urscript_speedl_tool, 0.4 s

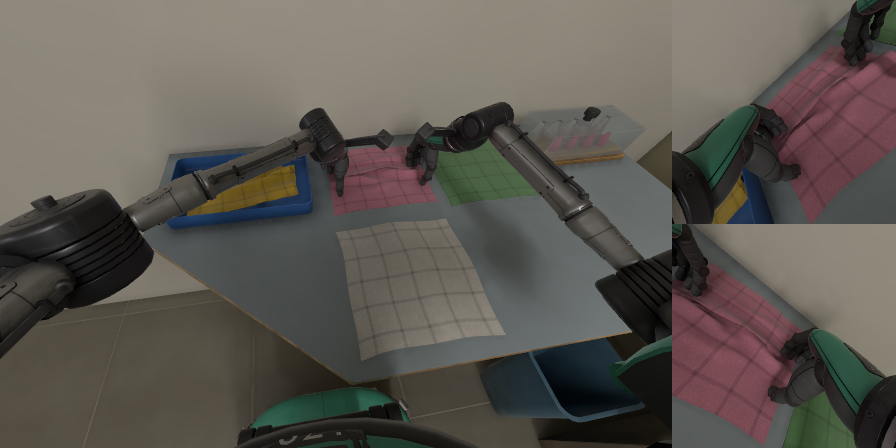R 212 454 513, -7 100 -3, -24 1 97, 55, tips 15 12 124, 21 84 126, 4 82 125, -12 82 121, -27 83 110. L 19 453 477, 9 100 -2, -4 -1 -100, 57, tips 15 -9 125, 20 -82 125, 4 -81 125, -12 -82 122, -28 -83 109. Base. Head -9 46. Camera 471, 1 80 60, 100 -2 0

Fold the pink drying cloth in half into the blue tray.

speedl(in_tool([-0.001, 0.017, -0.001, 0.00, 0.00, 0.00]), a=5) # right
rq_move(144) # right
set_thumb([0.000, 0.011, 0.000]) # right
set_index([0.000, -0.017, 0.000]) # right
set_middle([0.000, -0.016, 0.000]) # right
set_ring([0.000, -0.013, 0.000]) # right
set_little([0.000, -0.012, 0.000]) # right
speedl(in_tool([-0.003, -0.016, 0.002, 0.02, 0.00, 0.00]), a=5) # left
rq_move(139) # left
set_thumb([0.000, -0.006, 0.000]) # left
set_index([0.002, 0.016, 0.000]) # left
set_middle([0.000, 0.014, 0.000]) # left
set_ring([0.000, 0.013, 0.000]) # left
set_little([0.000, 0.012, 0.000]) # left
set_base([0.000, 0.000, 0.000])
set_head([0.00, 0.00])
